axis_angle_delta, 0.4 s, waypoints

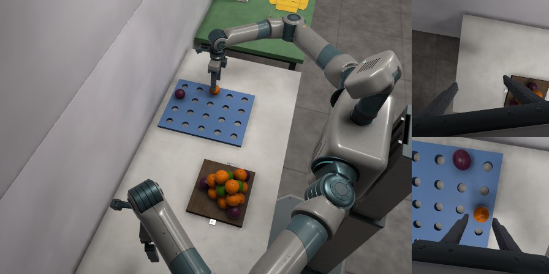R 643 -332 887, -1 0 -100, 11 -99 0, 67. L 502 504 1073, 0 0 -100, 41 -91 0, 128. Camera 244 782 2079, 21 -54 -81, -92 -39 2

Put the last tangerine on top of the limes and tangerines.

right position: 0.3 -0.3 -1.8; rotation: 0.22 -0.74 0.64 0.7
left position: 0.0 0.0 0.0
